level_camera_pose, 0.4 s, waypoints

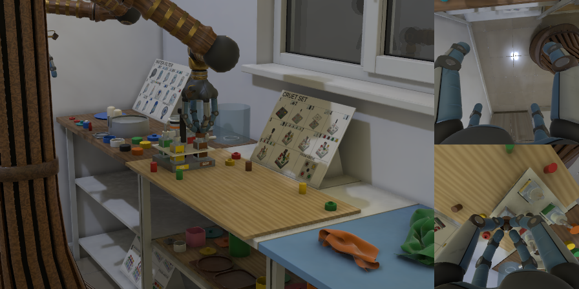R -63 540 2329, 1 100 0, -43 0 90, 24, tips 0 -22 179, 22 1 179, 0 22 179, -22 0 179. L -772 389 2687, 0 100 0, 94 0 -33, 195, tips 0 110 179, 110 0 179, 0 -110 179, -110 0 179. Base. Camera 698, 0 25 97, 100 0 0
R484635832501600500457500590024t500500500i500500500m500500500r500500500 L307597922500600500594500467195t500500500i500500500m500500500r500500500 B500500500

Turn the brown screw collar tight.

R484637832500600500429501570024i500499500r500501500
